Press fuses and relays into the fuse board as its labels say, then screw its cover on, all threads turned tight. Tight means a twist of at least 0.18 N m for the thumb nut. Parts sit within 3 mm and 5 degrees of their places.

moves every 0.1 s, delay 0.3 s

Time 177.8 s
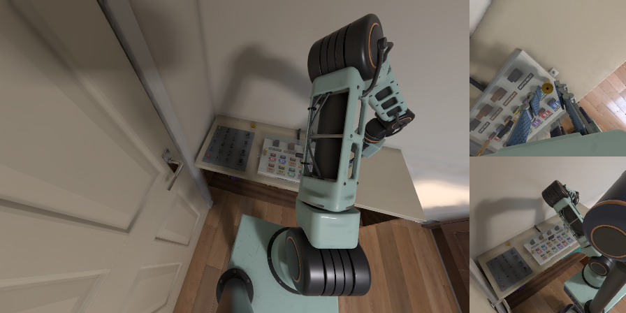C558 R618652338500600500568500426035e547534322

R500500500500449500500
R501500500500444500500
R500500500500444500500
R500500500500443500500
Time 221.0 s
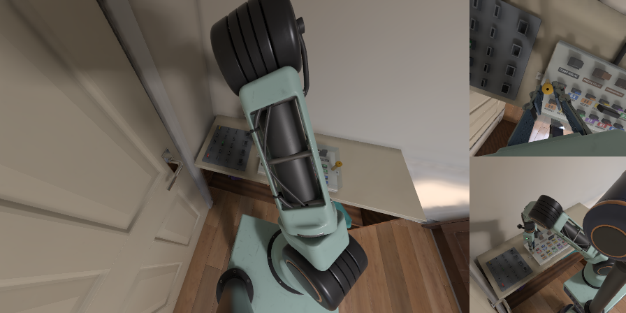C558 R538652361500600501598500520024e503525304

hold
R500501500
hold
R500500500499498500500
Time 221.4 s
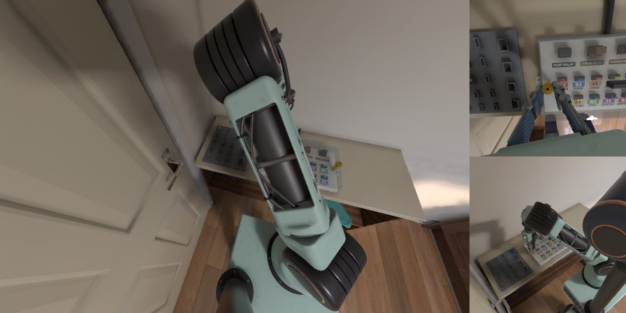C558 R538652360500600501599500490032e500527304

R500500500499487500500
R500500500500474500500
R500499500500459500500
R500500500500449500500
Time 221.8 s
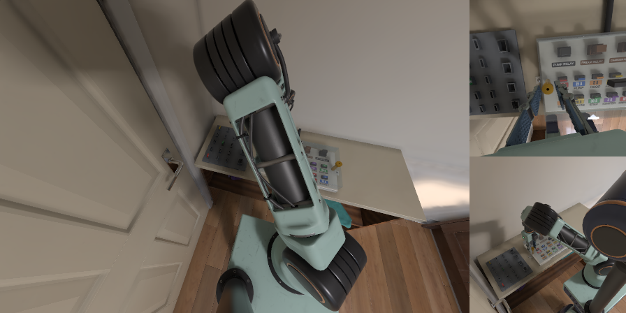C558 R538652360500600500600500493035e501526305

R500500501500446500500
R501500500500445500500
R500499500500444501500
R500499500500443501500
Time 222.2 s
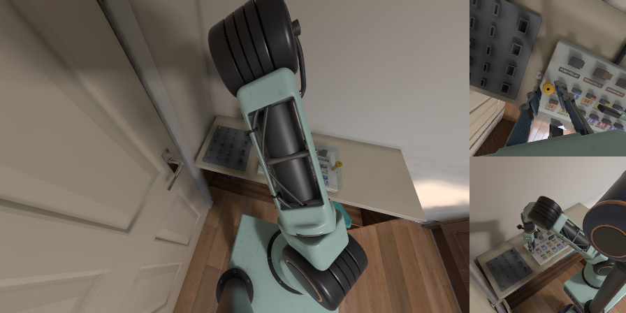C558 R538652360500600500584500555035e509522305

R500500501500443500500
R500500500500443500500
R500500500500443500500
R501500500500444501500
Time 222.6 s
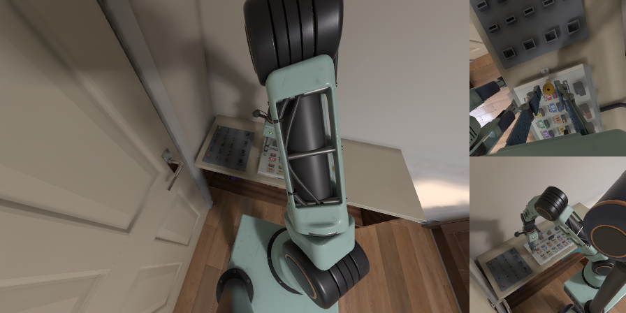C558 R538652360500600500516500599035e518519304

R500500500500444501500
R500500500500444500500e515497500
R500500499500444500500
R499500500500443500500
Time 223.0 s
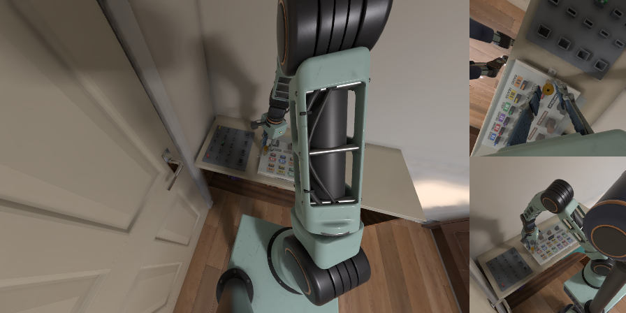C558 R538652360500600500436500577035e527516305

R501500501500443500500
R500500500500443500500
R500500500500444500500
R500500500500444500500
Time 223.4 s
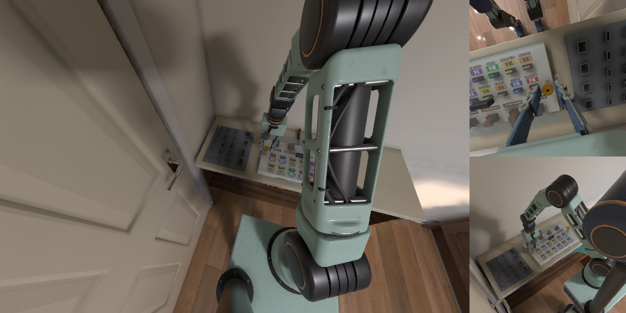C558 R538652360500600500400500503035e534516305

R500499500500444500500
R500500500500444500500
R500500500500444500500
R500500500500444500500
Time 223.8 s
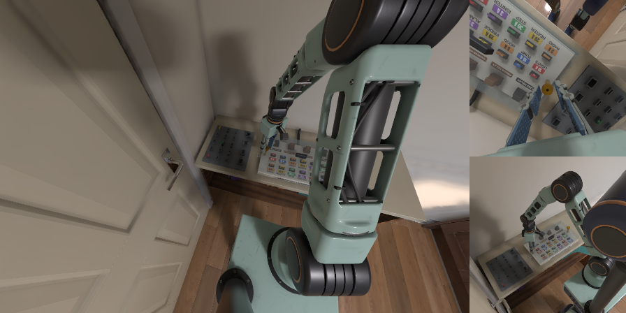C558 R538652360500600500431500428035e542515305

R500500500500444500500e516503500
R500500500500444500500
R500500500500445500500
R501500500500445500500
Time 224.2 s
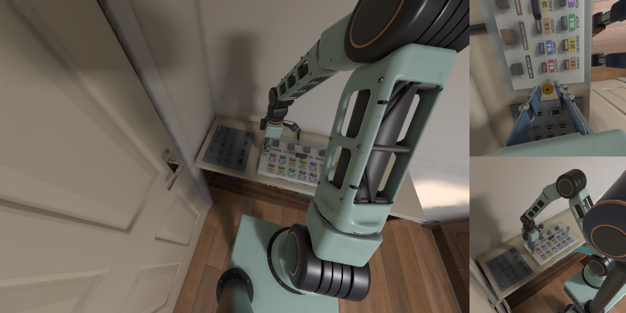C558 R538652360501600500508500400035e550516304

R500500500500444501500
R500500500500446500500
R500500500500455500500
R500500500500465500500
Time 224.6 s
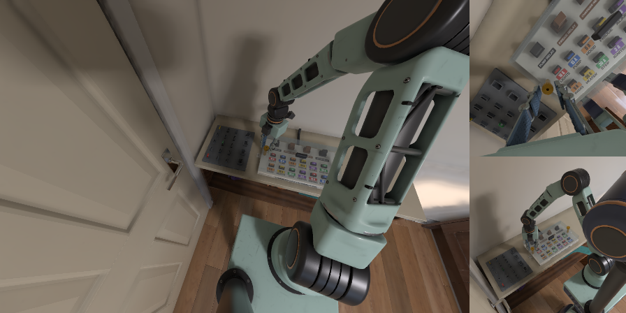C558 R538652360500600500580500440035e558518305

R500500500500478500500
R500500500500489500486
hold
hold
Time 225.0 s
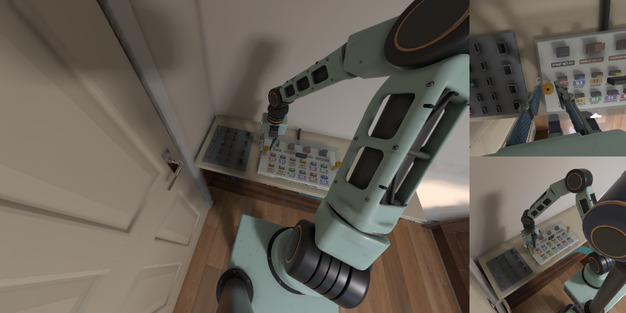C558 R538652360500600500600500497035e564520305

R500500500500500500500
hold
hold
R500500500500513500496
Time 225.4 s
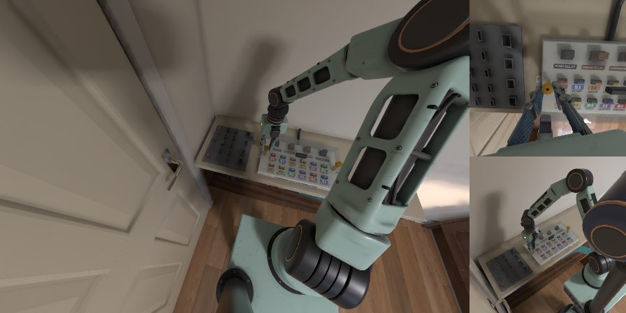C558 R538652360500600500600500503024e564520305

R500500500500527500500
R500500500500541500500e482494500
R500500500500551500500
R500500500500555500500
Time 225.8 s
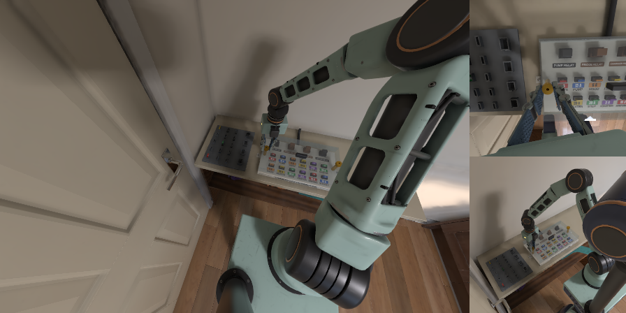C558 R538652360500600500599500484024e562519305

R500501500500557500500
R500501500500557500500
R500501500500557500500
R500501500500556500500
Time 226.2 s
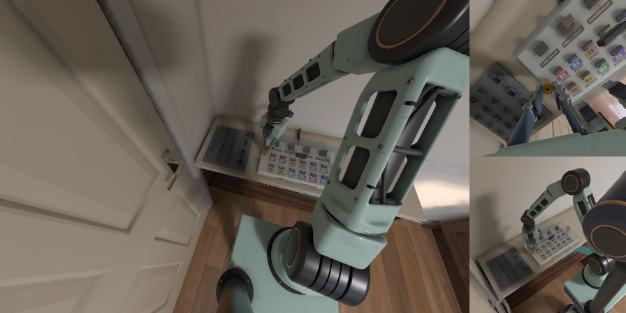C558 R538652361500600500558500419024e554517305

R500501499499555500500
R500501499499556500500
R500501499499557500500
R500501499499557500500
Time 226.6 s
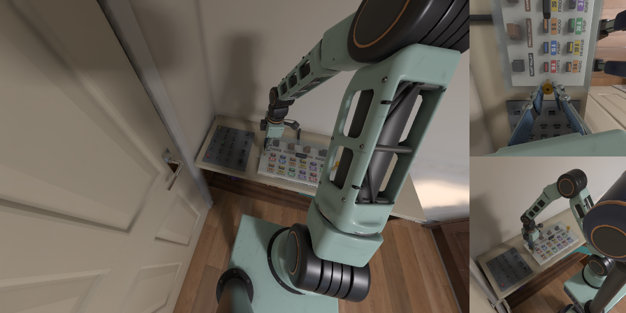C558 R538652361500600500478500402024e546516304

R500501499499556500500
R500501499499557500500
R500501499499555500500e479502501
R500501499499556500500
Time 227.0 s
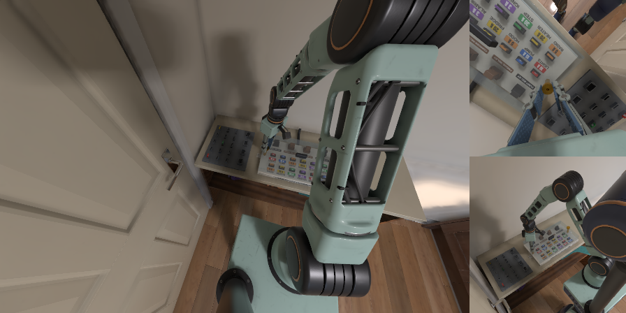C558 R538652361500600500412500453024e538515304

R500501499499556500500
R500502499499556500500
R499502499500555500500
R499502499500556500500
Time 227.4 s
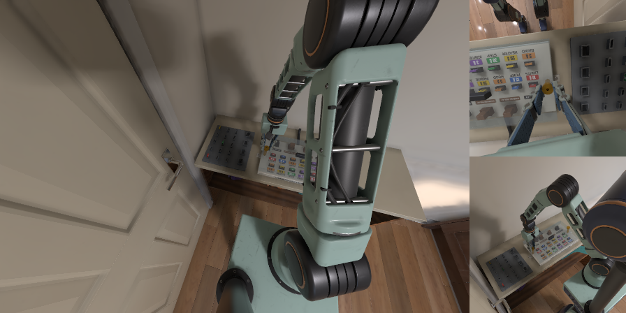C558 R538652361500600500406500534024e530516304

R499502499499556500500
R499502499499556500500
R499502499500555500500
R499502499500557500500
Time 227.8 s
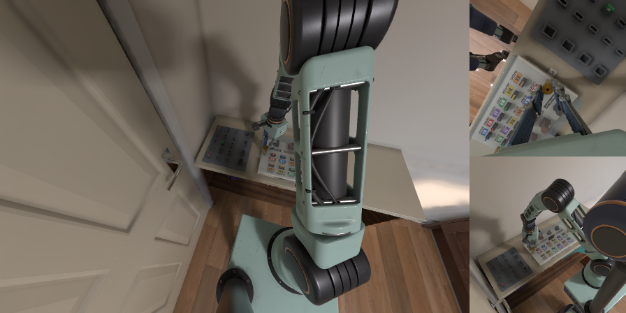C558 R538652361500600500463500593024e522517304

R499502499499556500500
R499502499499556500500e475510501
R499502499499556499500
R499502499499556499500
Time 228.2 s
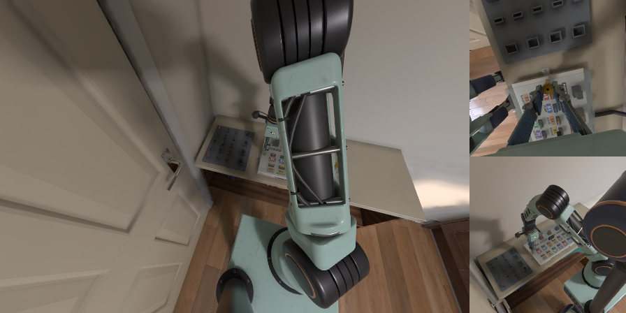C558 R538652361499600501544500590024e514520304

R499502499500555500500
R499502499500547500500
R499502499500534500500
R499502499499521500500
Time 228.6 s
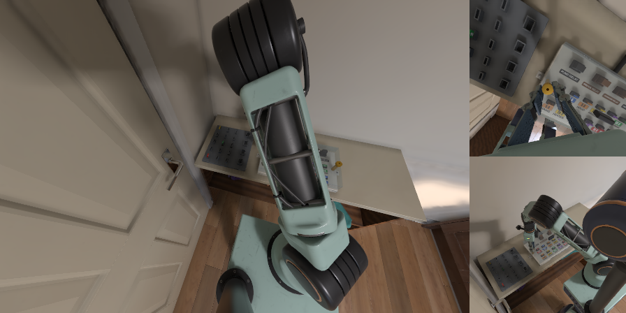C558 R538652361500600501596500528024e504524304

R500502499499511500511
R500502499499505500500
hold
hold
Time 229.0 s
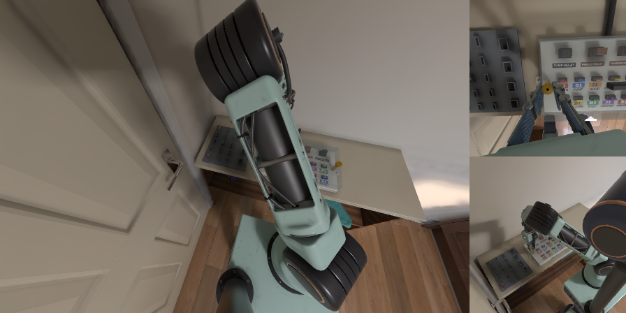C558 R538652361500600500600500491025e501527305

R500500500500497500500
R500500500500487500500
R500500500500474500500
R500500500500459500500
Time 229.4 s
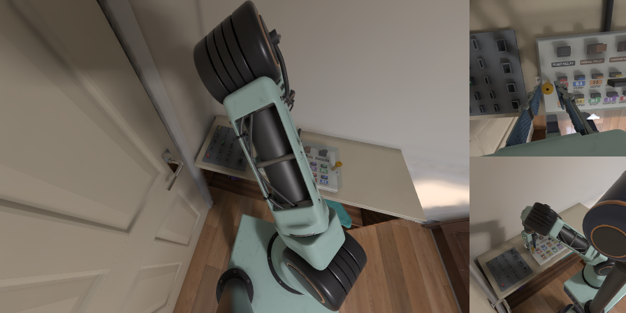C558 R538653360500600500600500491035e501527305

R500500500500449500500
R500499500500445500500
R500500500500444500500
R500500500500443500500
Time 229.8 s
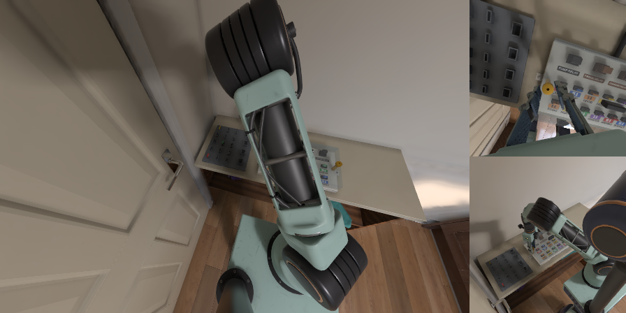C558 R538653360500600500589500546035e507523305

R500500500500443501500
R500500500500445501500e518494500
R500500500500445500500
R500500500500444500500
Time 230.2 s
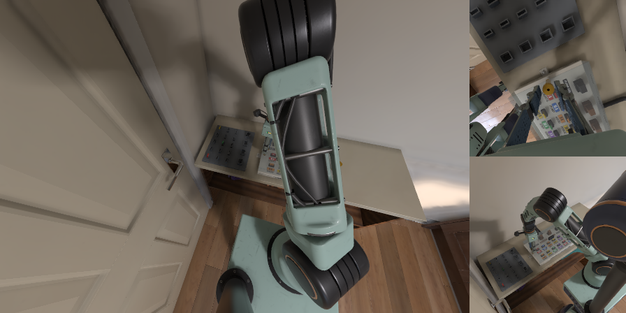C558 R538653360500600500525500597035e516519305

R500499500500444500500
R501500500500444500500
R500500500500443500500
R500500500499444500500
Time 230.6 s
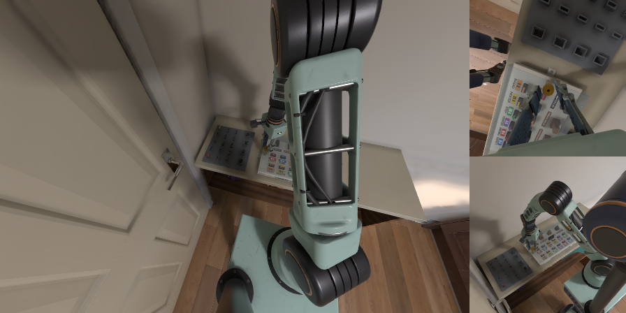C558 R538652360500600500445500584035e523517304

R500500500499445500500
R500500501500445501500
R500500501500443501500
R500500500500444500500
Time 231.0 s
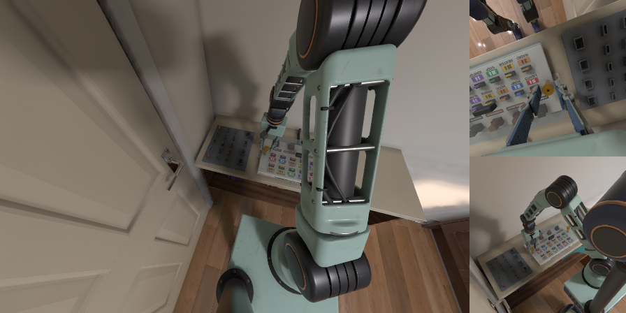C558 R538652360501600500401501515035e532516305

R500500500500444500500
R500499500500444500500
R500500500500444501500
R500500500500443501500e516501500
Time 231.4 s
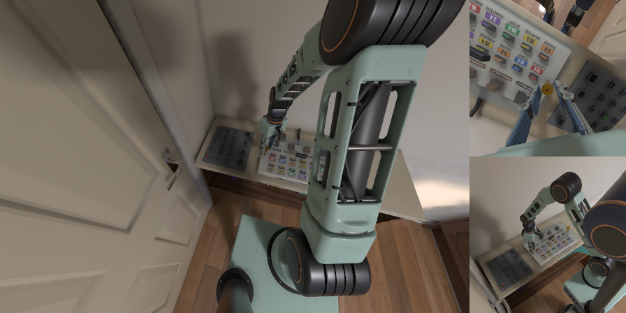C558 R538652360500600500423500436035e540516305

R500500500500444500500
R500500500501445500500
R500500500501443500500
R501500500500443500500
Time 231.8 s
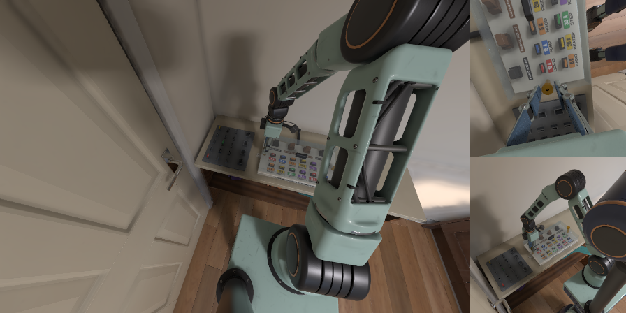C558 R538652360500600500497500400035e547516305

R500500500500444500500
R500500500500445500500
R500500500500446500500
R500500500500454500500
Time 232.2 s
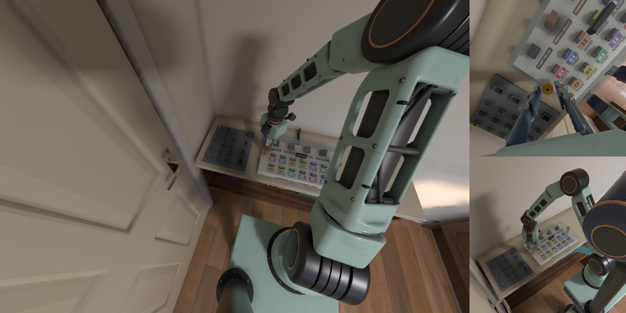C558 R538652361500600500573500432035e556517305

R500500500500465500500
R500500500500479500500
R500500500500489501465
R500500500500496501500
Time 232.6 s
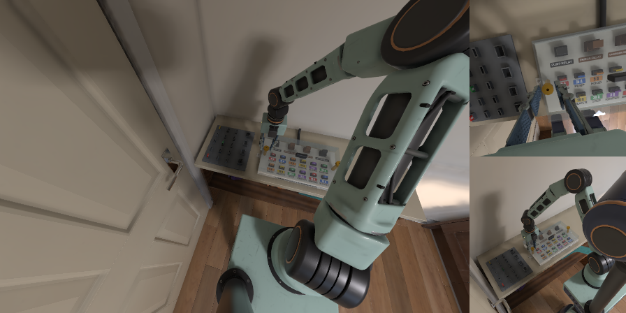C558 R538652360501600500600499493035e563520305

R500500500500499500500
hold
hold
hold
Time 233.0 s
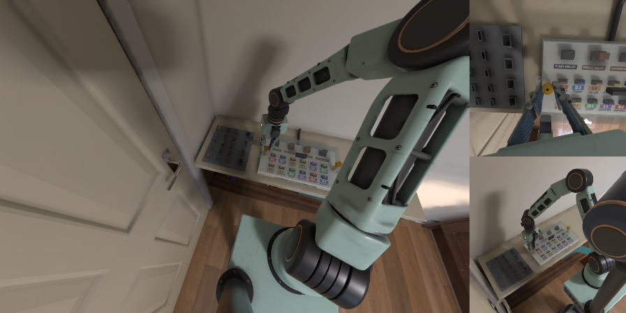C558 R538652360500600500600500504024e564520305

hold
hold
R500500500500513500500
R500500500500528500500
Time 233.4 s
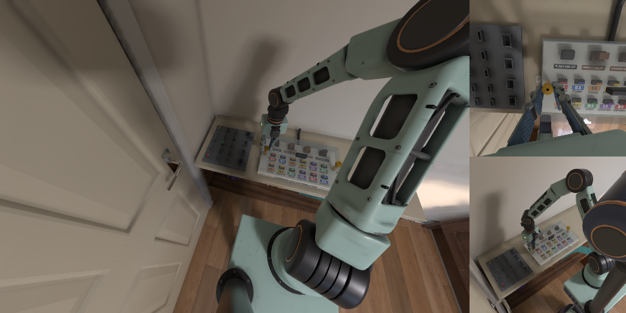C558 R538652360500600500600500503024e564520305

R500500500500543500500
R500500500500553500500
R500500500500558500500
R500501500500559500500
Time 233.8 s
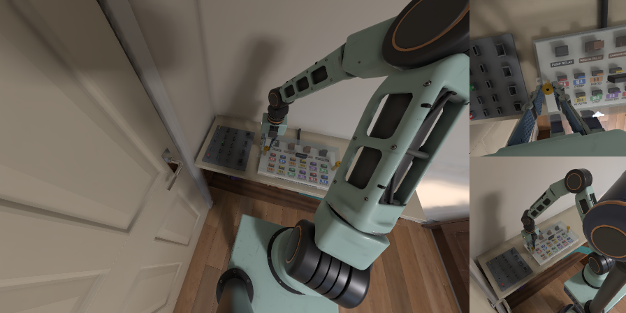C558 R538652360500600500594500466023e560519305

R500501500500559500500
R500501500499557500500
R500501500499558500500e477497500
R500501499499559500500
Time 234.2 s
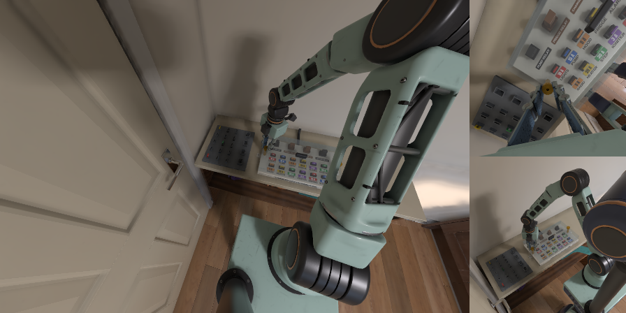C558 R538652361500600500535500406023e552517305

R500501499499558500500
R500501499499557500500
R500501499499557500500
R500501499499559500500
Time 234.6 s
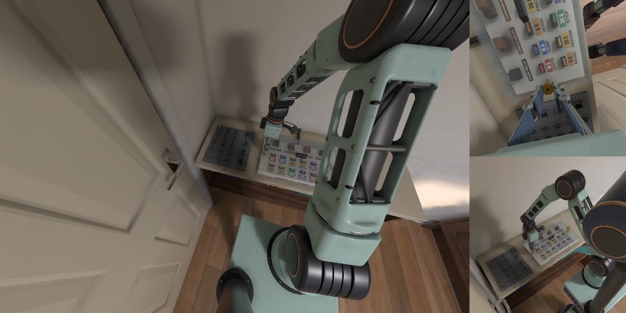C558 R538652361500600500450500413023e543515304

R500501499499557500500
R500501499499559500500
R500501499499558500500
R500501499499557500500
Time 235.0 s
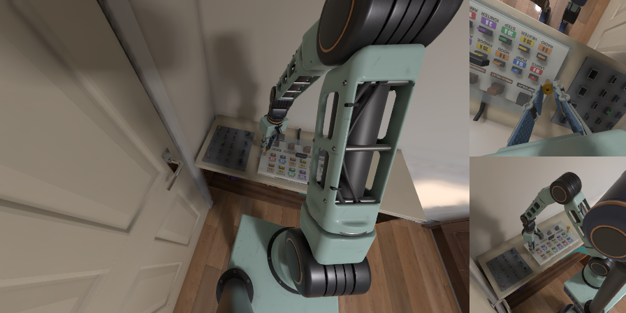C558 R538652361500600501402500482023e535515304

R500501499499558500500
R500501499500559500500
R500502499500559500500
R499502499500559500500
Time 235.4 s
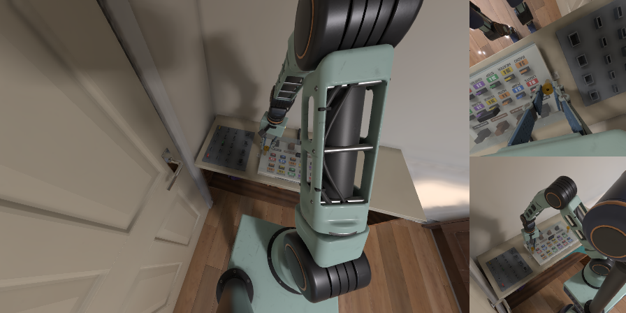C558 R538652361500600500422500563023e527516304

R499502499500559500500e476507501
R499502499500558500500
R499502499500557500500
R499502499500557500500
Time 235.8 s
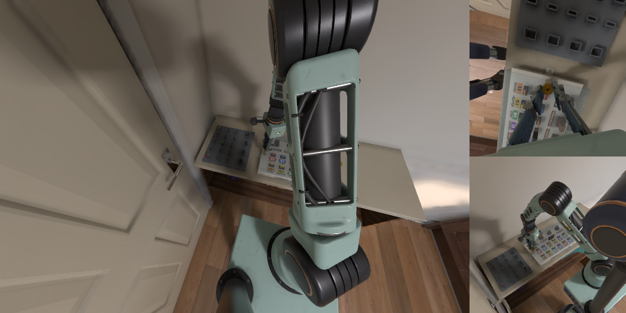C558 R538652361500600500500500600023e518519305

R499502499500553500500
R499502499500545500500
R499502499500538500500
R499502499500532500500
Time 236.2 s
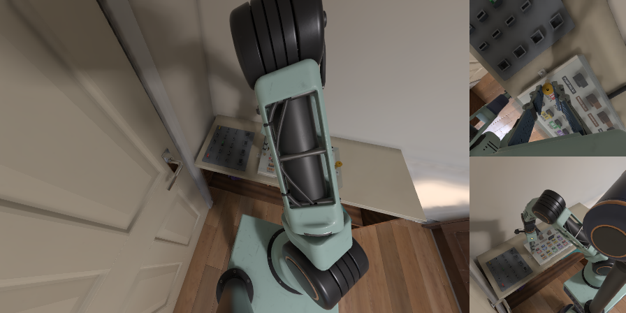C558 R538652361500600500573500568023e509522305

R499502499500525500500
R499502499499521500500
R500502499499516500500
R500502499499512500500
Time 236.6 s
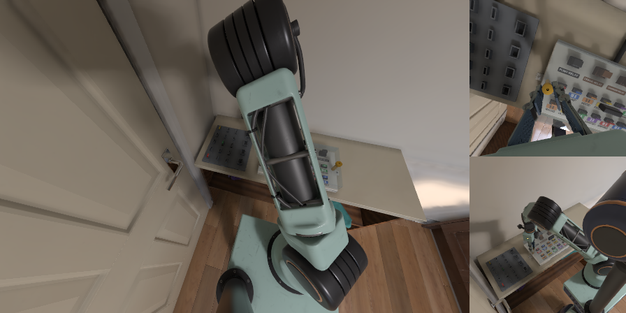C558 R538652361500600501597500525023e504524305

R499502499500509500500
R499502499500506500500
R499502499499503500500
hold
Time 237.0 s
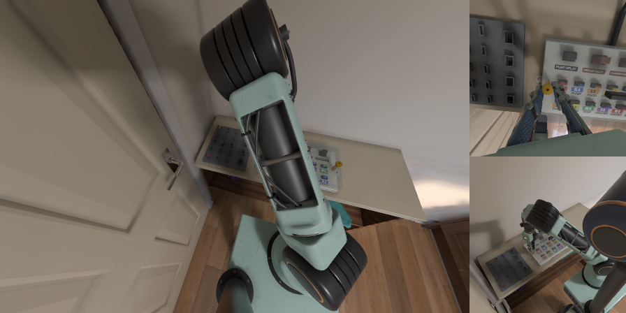C558 R538652361500600501600500506023e502526305

hold
hold
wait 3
R500502499500508500500
R500502499500516500500
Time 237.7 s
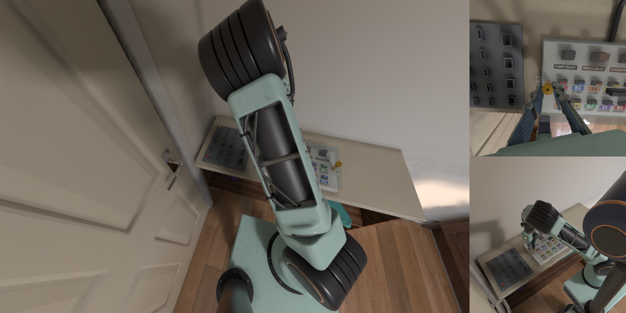C558 R538652361500600500600500504023e502526305

R500502499500516500500
R500502499499513500500e492506501
R499502499499509500500
R499502499499506500500
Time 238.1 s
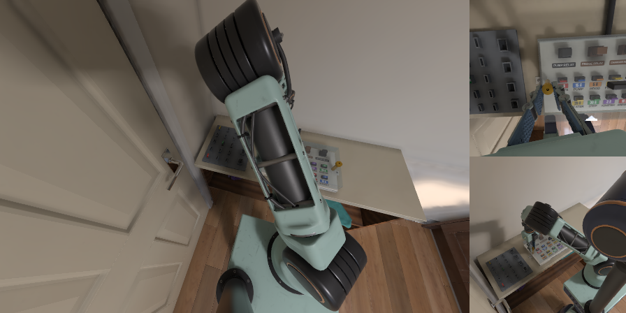C558 R538652361500600501599500488024e501527305

R500502499500504500500
hold
hold
hold
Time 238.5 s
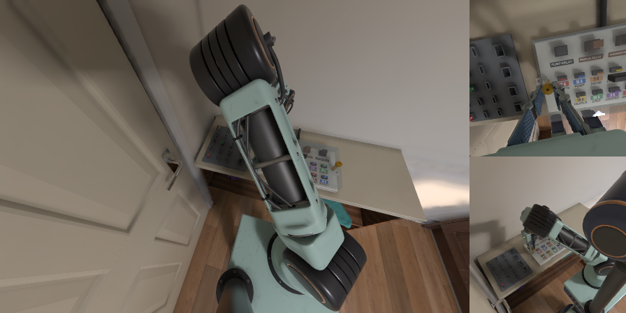C558 R538652361500600500598500481024e499528305

hold
hold
hold
R500501499499502500511
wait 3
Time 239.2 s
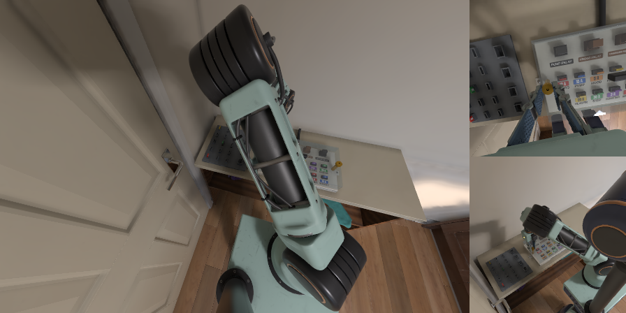C558 R538652361500600500598500480024e499528305

hold
hold
R500496500
R500492500500498500500
R500484498500492500500
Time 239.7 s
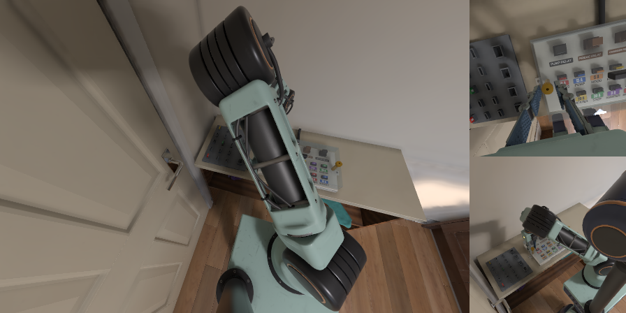C558 R538653360500600500598500478035e499528305

R500476496500483500535
R499470493500468500500
R500468490500454500500
R500467488500447500500
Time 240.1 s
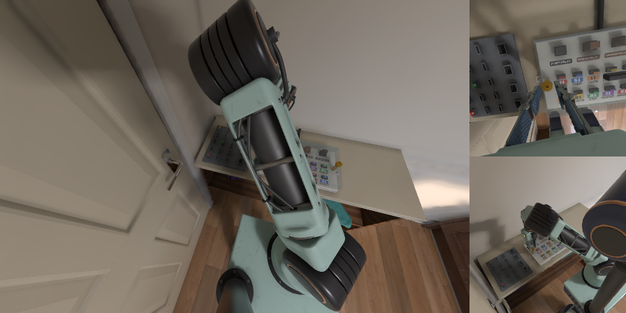C558 R538646360500600500600500491035e500523301

R501467487500445500500
R500469487499446500500
R500473488499449500500
R500481492499462500500
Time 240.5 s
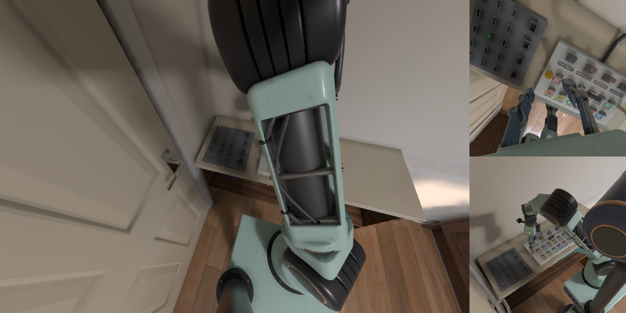C558 R538632355500600501579500562070e511511289

R500488495499475500500
R500495498499488500500
hold
hold
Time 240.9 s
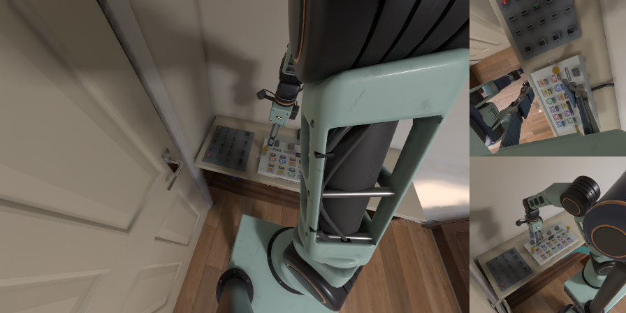C558 R538623351500600500531500595070e520504280

hold
hold
hold
hold
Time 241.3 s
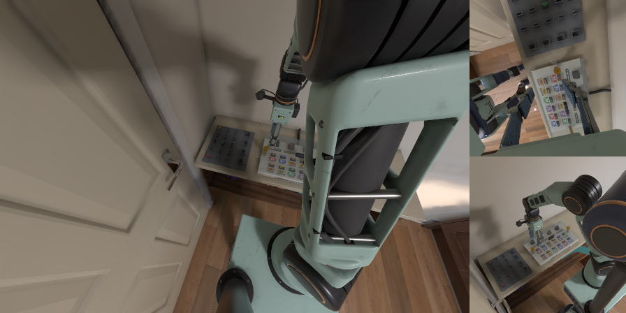C558 R538623350500600500528500596070e520504280

hold
hold
hold
hold
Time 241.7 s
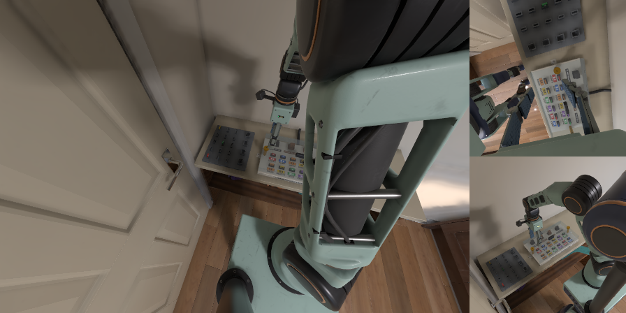C558 R538623350500600500528500596070e520504280

hold
hold
hold
hold
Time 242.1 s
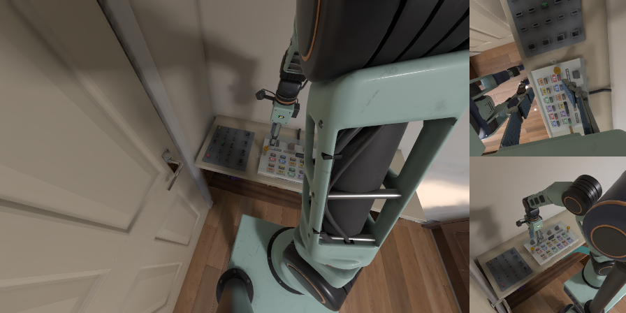C558 R538623350500600500528500596070e520504280

done
